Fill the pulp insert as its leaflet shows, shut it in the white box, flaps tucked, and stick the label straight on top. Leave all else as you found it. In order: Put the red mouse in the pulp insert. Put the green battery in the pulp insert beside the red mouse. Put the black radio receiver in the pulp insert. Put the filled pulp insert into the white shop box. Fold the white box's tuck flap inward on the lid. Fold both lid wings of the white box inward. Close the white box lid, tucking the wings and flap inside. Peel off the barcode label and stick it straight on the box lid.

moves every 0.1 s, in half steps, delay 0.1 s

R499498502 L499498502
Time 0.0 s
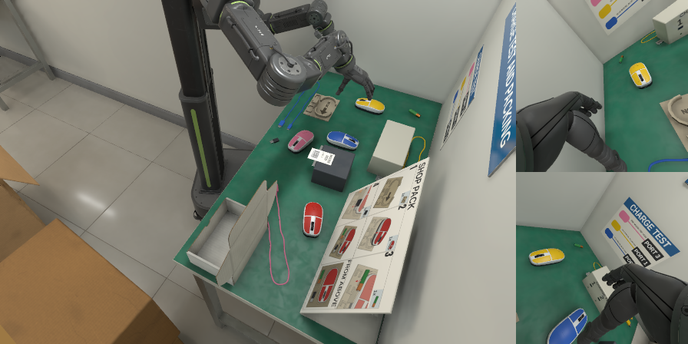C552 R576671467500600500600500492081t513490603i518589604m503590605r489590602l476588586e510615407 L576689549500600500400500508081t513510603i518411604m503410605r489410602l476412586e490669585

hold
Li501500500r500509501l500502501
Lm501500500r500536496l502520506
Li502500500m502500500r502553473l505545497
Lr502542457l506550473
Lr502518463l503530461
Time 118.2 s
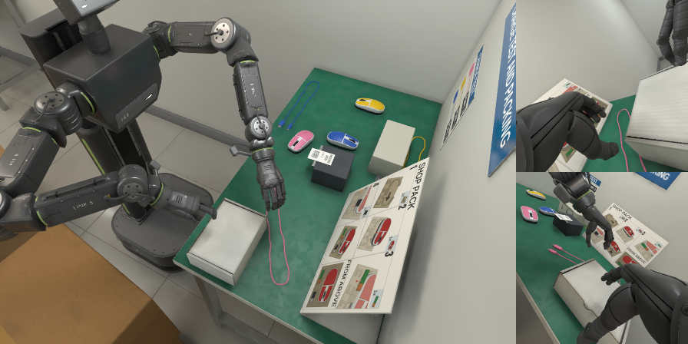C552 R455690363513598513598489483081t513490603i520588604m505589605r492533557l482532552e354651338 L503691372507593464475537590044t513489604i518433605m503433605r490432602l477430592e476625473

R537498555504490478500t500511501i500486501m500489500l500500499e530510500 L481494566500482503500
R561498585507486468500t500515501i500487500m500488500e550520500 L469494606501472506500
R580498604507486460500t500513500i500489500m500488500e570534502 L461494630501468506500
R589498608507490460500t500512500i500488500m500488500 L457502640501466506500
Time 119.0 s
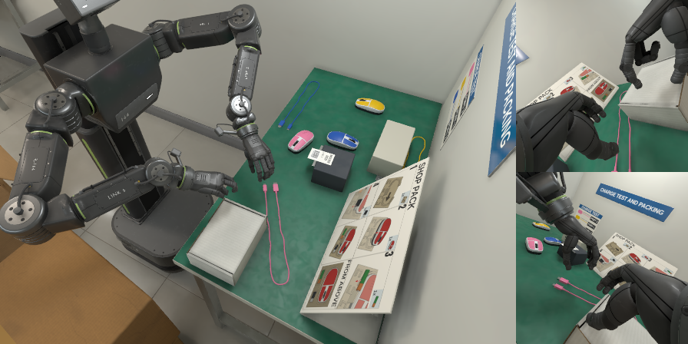C552 R475690384538591519593464490036t513515605i520563605m505564605r492533555l482533550e372659340 L495693400512594467452535580044t513489604i518433605m503433605r490432602l477430592e486630503

R607500601496514472500t500501500i500498500m500499500 L459554634501472506500e499548599
R607502601493518472500t500509498i500496499m500495499r500501499l500500499 L458562631501474506500e494554592
R607502601491522476500t500501500i500499500m500499500r500501500 L459568626501474506500e490556587
R608502602488526476500t500507499i500496499m500496499r500500499 L460576625501474506500e485562584
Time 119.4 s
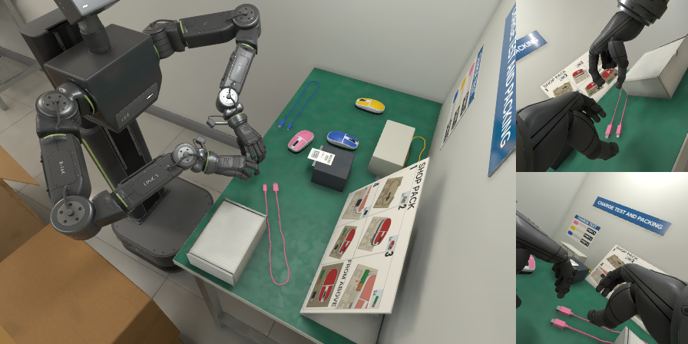C552 R492690399551584515586450486028t513519604i520559605m505560605r492534555l482533550e391670348 L489701421514594469439533572044t513489604i518433605m503433605r490432602l477430592e487637519

R607504604484530478500t500498501i500501501m500501501r500500501 L461582620499474504500
R605506607479534477500i500502500l500500501 L461588618499474504500e472584589
R601508609477538478500 L464590613499474504500e465584584
R598508612474542478500t500498500m500501500e611512676 L465594608501476506500e455588584
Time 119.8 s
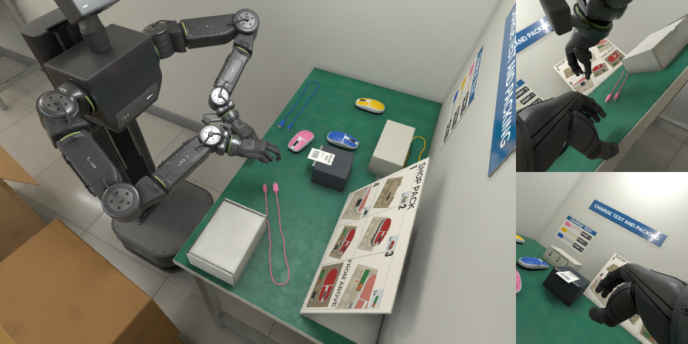C552 R510691414562579501577440478025t513521604i520559605m505559605r492534555l482533550e411678365 L484713439516594470429532562044t513489604i518433605m503433605r490432602l477430592e484648532

R594510614470544480500e606484690 L467598605501476506500e450580575
R576506599473538483500e583472673 L466604599499476504500e446578570
R546500566480526487500e551474620 L469608596499476504500
R521496533 L468612591500476503500e452566544
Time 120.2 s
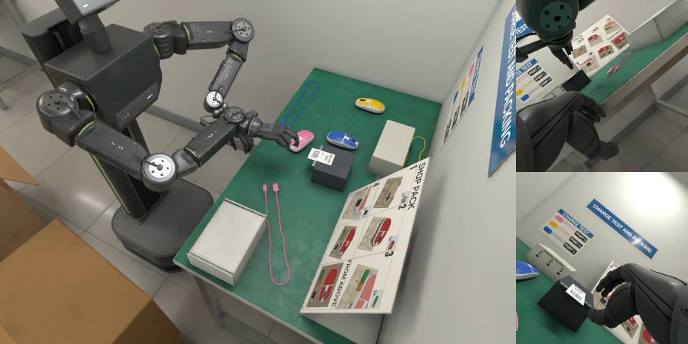C552 R525693431567571476565429472028t513519604i520560605m505560606r492534556l482533550e428678392 L479728456517594472420530552044t513489604i518433605m503433605r490432602l477430592e477661545

L470614585500476503500e455562534
L475596568500480503500
L483564547
hold
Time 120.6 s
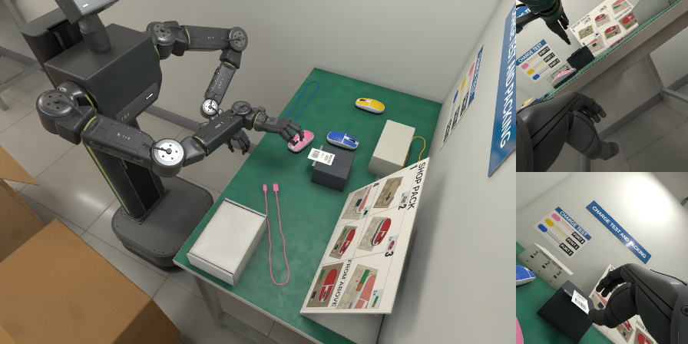C552 R528692435567567469561426472028t513519604i520560605m505560606r492534556l482533550e431677400 L475745469519595474414529542044t513489604i518433605m503433605r490432602l477430592e470671551

hold
hold
R497498498
hold
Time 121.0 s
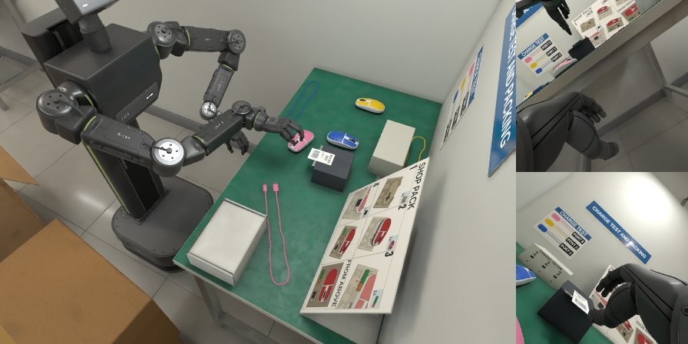C552 R528692435567567468561426472028t513519604i520560605m505560606r492534556l482533550e431676400 L474749473519595475413528539044t513489604i518433605m503433605r490432602l477430592e468673551

hold
hold
R497498498
R496498495 L498498496
L496498495
R495498496
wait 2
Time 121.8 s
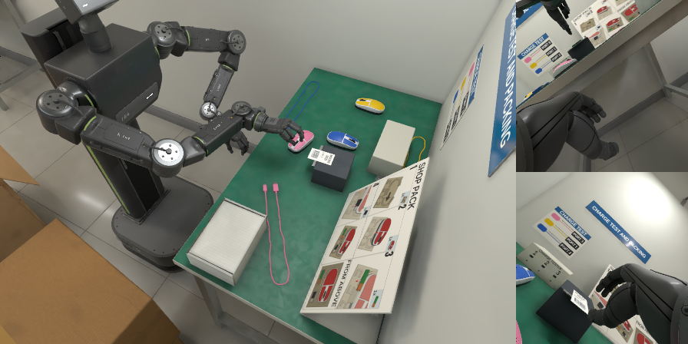C552 R528692434567567468561426472028t513519604i520560605m505560606r492534556l482533550e430677400 L474749472519595475413528539044t513489604i518433605m503433605r490432602l477430592e468673551

hold
R512514491
R526532485
R538546479501498498500
R542548476
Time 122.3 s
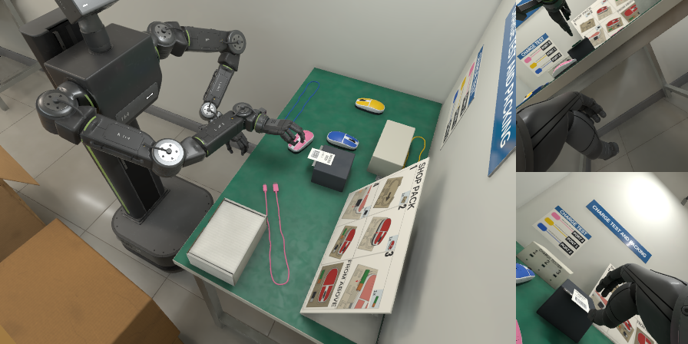C552 R530694433567567468561426472028t513519604i520560605m505560606r492534556l482533550e431677401 L474749472519595475413528539044t513489604i518433605m503433605r490432602l477430592e468673551

R542538476
R541526478
R540514480
R536506482
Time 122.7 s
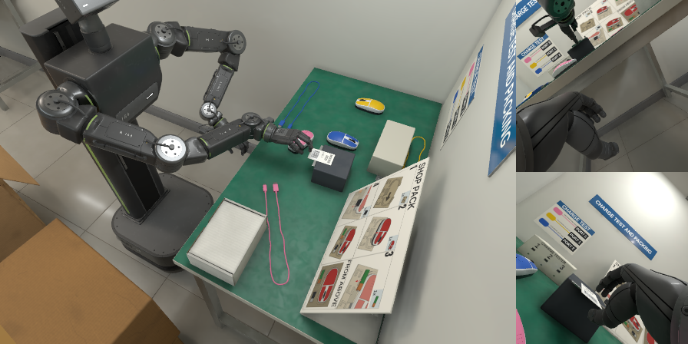C552 R537701430568567469561426472028t513519604i520560605m505560606r492534556l482533550e431677406 L474749472519595475413528539044t513489604i518433605m503433605r490432602l477430592e468673551

R524502488500500500500
R512500491
hold
hold
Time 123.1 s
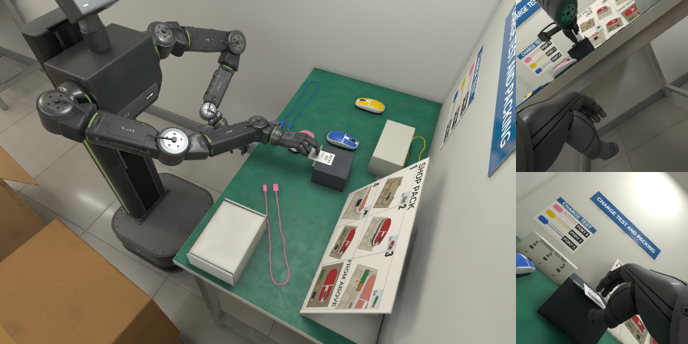C552 R542702428568567469561426473028t513519604i520560605m505560606r492534556l482533550e432676411 L474749472519595475413528539044t513489604i518433605m503433605r490432602l477430592e468673551

hold
hold
Rt500505500i500496500m500494500
hold
Rt500505500i500496500m500494500
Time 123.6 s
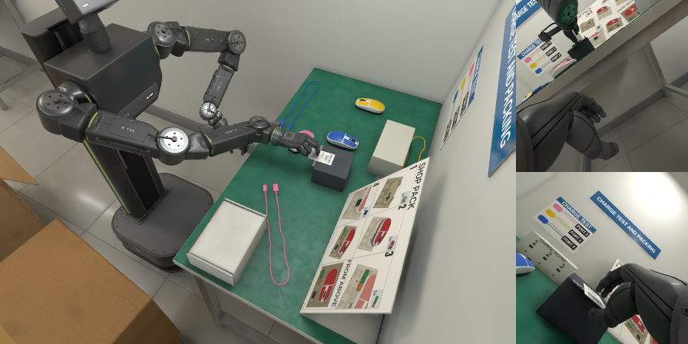C552 R542702427568567469561426472023t513521605i520558605m505557606r492534556l482533550e432676411 L474749472519595475413528539044t513489604i518433605m503433605r490432602l477430592e468673551

Rt500504500i500496500m500494499
Rt500504500i500496500m500494500
Rt500504500i500496500m500495500
Rt500504500i500496500m500495500
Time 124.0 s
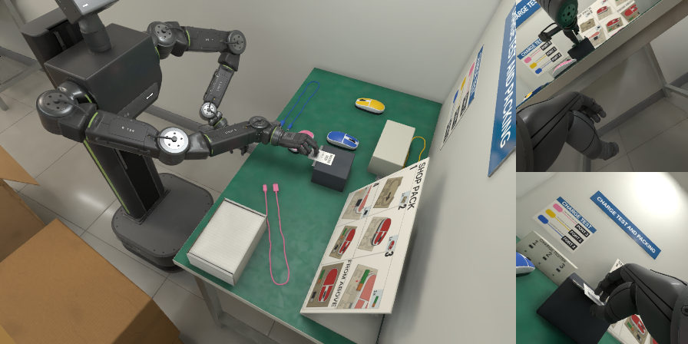C552 R542702427568567469561426472012t513527605i520553605m505549605r492534556l482533550e432676411 L474749472519595475413528539044t513489604i518433605m503433605r490432602l477430592e468673551

Rt500504500i500496500m500495500
Rt500505500i500496500m500499500
Rt500505500i500496500
Rt500506500i500496500
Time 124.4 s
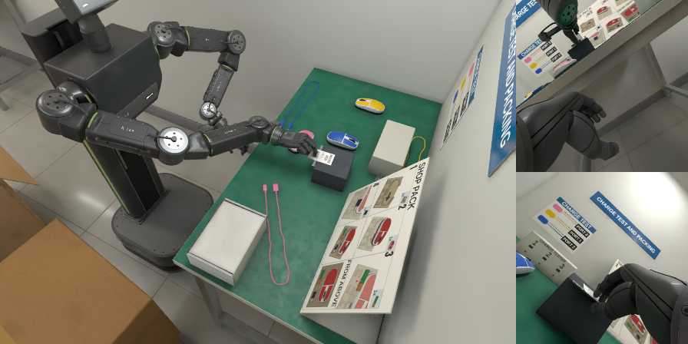C552 R542702427568567469561425473005t513530605i520548605m505547606r492534556l482533550e432676411 L474749472519595475413528539044t513489604i518433605m503433605r490432602l477430592e468673551

Rt500501499i500495500
Rt501505498i500499499m500496498l500500499
Rt501509496i499497498m500494497r500500498l500500498
Rt501513495i498495497m500493497l501500498
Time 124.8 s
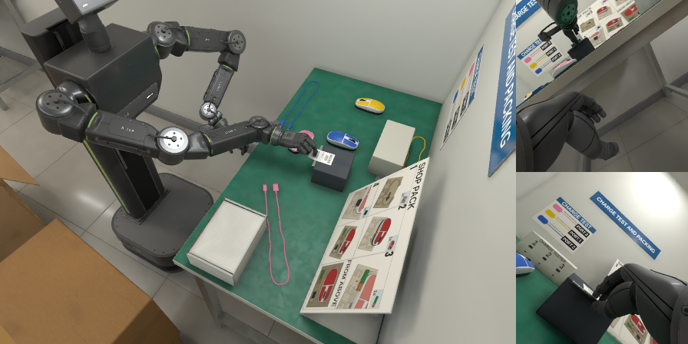C552 R542702427568567469561425473002t513532604i520546605m505547606r492534555l482533550e432675411 L474749472519595475413528539044t513489604i518433605m503433605r490432602l477430592e468673551

Rt501510497r500500497l501501498
Ri499494498m499492497l501501498
Rr500500498
Rm499492496r500500498l500500498
Rr500500498l500500498
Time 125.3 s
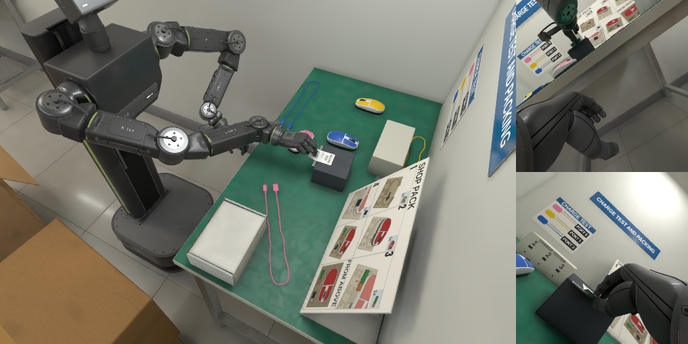C552 R542702427568566469561425473000t513536604i520546605m505547606r492534552l483534547e432675411 L474749472519595475413528539044t513489604i518433605m503433605r490432602l477430592e469673551

Rr500500498
Rt501507497r500500498l500500498
hold
R496494499r499501498
R494480501
R492466501
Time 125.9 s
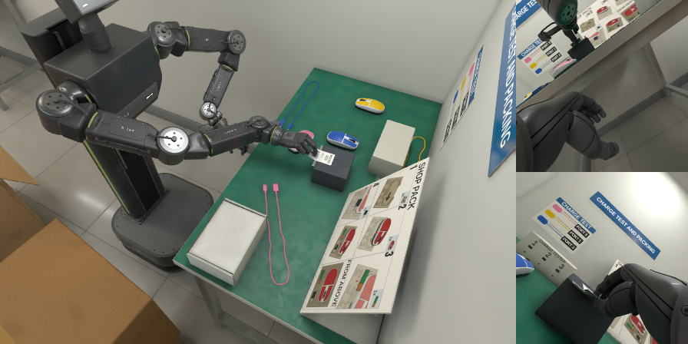C552 R542702427568566469561425473000t513535603i520546605m506546605r492534549l482534544e432675411 L474749472519595475413528539044t513489604i518433605m503433605r490432602l477430592e468673551

R490454503
R487448500e506480475
R490448497m499496498r500501499l500501499
R490450483t500504499i499497499m500498499
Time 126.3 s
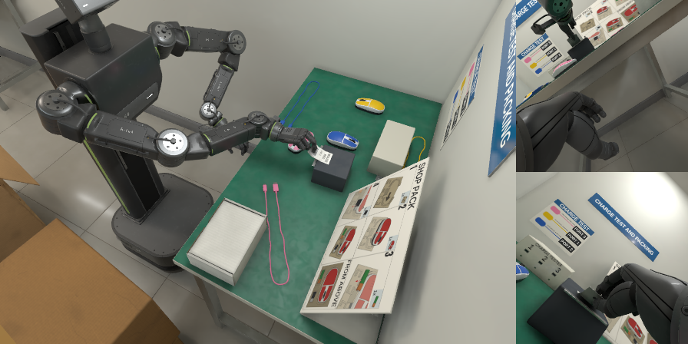C552 R541696428568567469561426472000t513536603i520545605m505544604r491535548l482534544e433674408 L474749472519595475413528539044t513489604i518433605m503433605r490432602l477430592e468673551

R492452464498500499500r500501499e502476454
R488454436e497472430
R482458407498502496500e487474411
R471464384499502494500e471490394 L488494479500504500500
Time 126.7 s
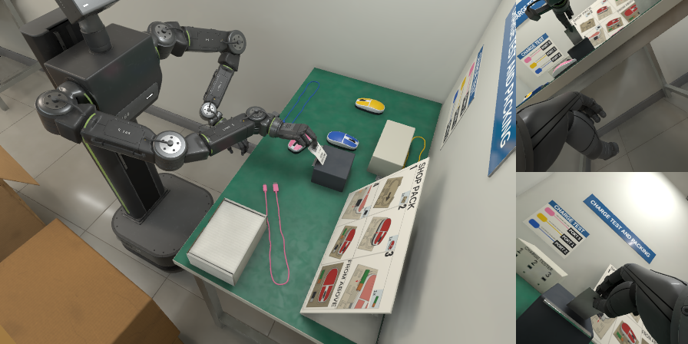C552 R540689423568566469560425473000t513535604i520545605m505544605r491536547l482535543e433670400 L474749472519595475413528539044t513489604i518433605m503433605r490432602l477430592e468673551

R461468372499502494500 L473484443500514500500
R446474368498502493500 L457474406500522503500
R435478370t500506498i499496498m499496498 L447464386500528503500e537524423
R421482375496502495500t500507497i499495498e423500381 L445454380500530503500e540518412
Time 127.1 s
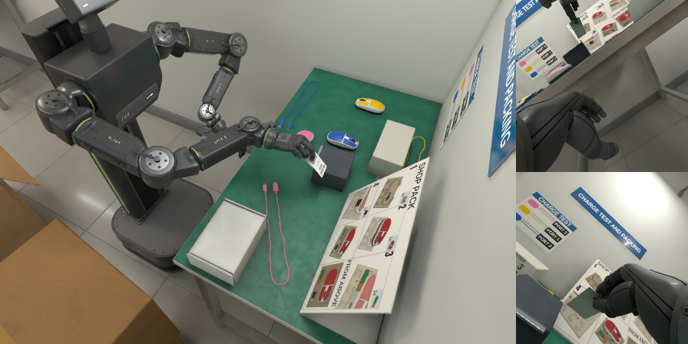C552 R535684405569564468558423473000t513535604i520545605m506544605r491536547l482535543e427669383 L471748466518595474415528544044t513489604i518433605m503433605r490432602l477430592e470675547

R412486380496502495500t500508497e416498385 L445444380499532502500e539510410
R402490388496502495500e406498391 L449434383497534500500e538500411
R394494394499502494500e398500400 L452426387497534500500e537490413
R386498401499502494500e390500406 L458418392496534499500e536478415
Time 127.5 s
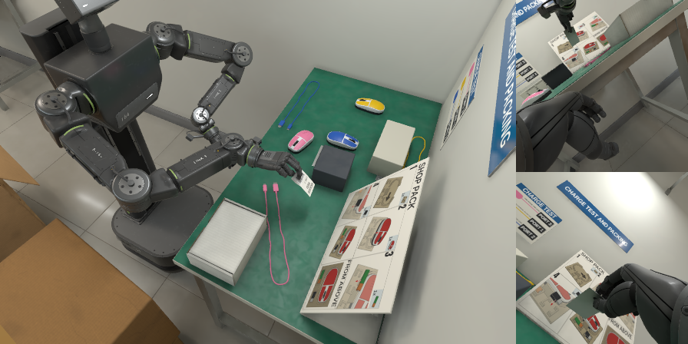C552 R523681386571562466556421474000t513536604i520544605m505544605r491536547l482535543e415669365 L463740447512595471423527557044t513489604i518433605m503433605r490432602l477430592e476678533

R382502408498502496500e383500416 L463410395497534498500
R376508416498502496500e377498424 L470402399495534496500
R371510422496502495500e370498434 L480396403496534495500
R367514431e367494444 L490392408496532492500
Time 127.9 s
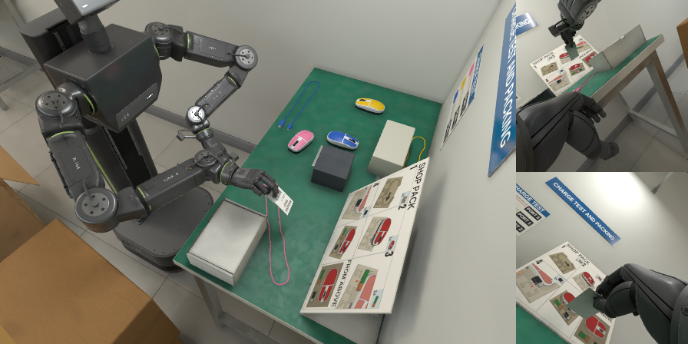C552 R505681371572560465554420474000t513536604i520544605m505544605r491536547l482535543e397669351 L457727430507594468434529570044t513489604i518433605m503433605r490432602l477430592e482673520

R362516441498502496500e364494455 L501390411497530490500
R361518449498502496500e363488463 L513388412497530490500
R359522458498502496500e364482472 L526390415497528488500
R381518469498502496500 L540394415498528486500
